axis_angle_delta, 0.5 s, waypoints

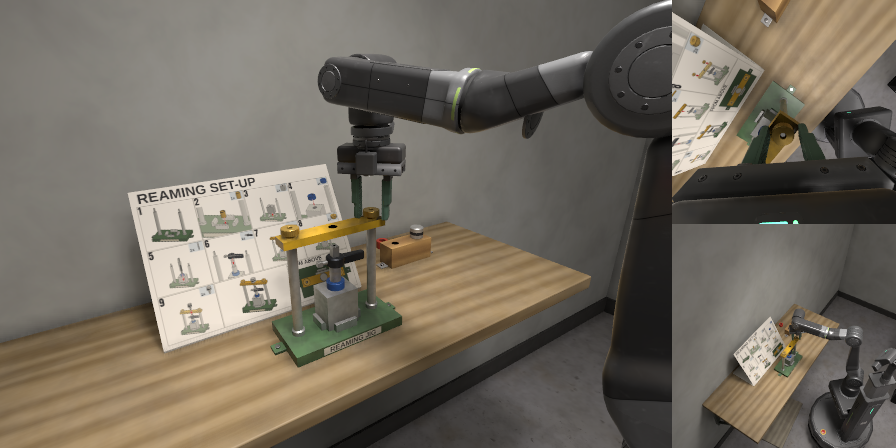R 336 387 221, 0 0 -100, -7 -100 0, 40. Base. Camera -289 275 435, 90 26 -35, 26 -96 -4

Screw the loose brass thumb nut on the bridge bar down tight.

position: -0.1 0.0 -0.2; rotation: 0.00 0.00 1.00 60.6; gripper: 4.0
base: 0.0 0.0 0.0
